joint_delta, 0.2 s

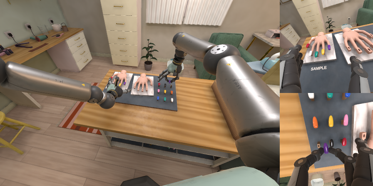R joints 100 22 -127 33 -74 38 35, 710 -359 907, 4 10 -99, 36 93 11, 9, tips 0 -15 144, 23 82 143, 0 12 146, -23 83 143. L joints 109 15 -139 105 -11 -53 -145, 695 13 930, 88 -26 -40, -39 -87 -29, 126, tips 0 76 145, 23 -74 147, 0 -74 147, -23 -74 147. Torso joints 685. Camera 136 -17 1414, 69 -14 -71, -19 -98 0

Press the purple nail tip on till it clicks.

R508479542534486463536491t500505498i500497502m500493497r500497502 L500500500500500500500500
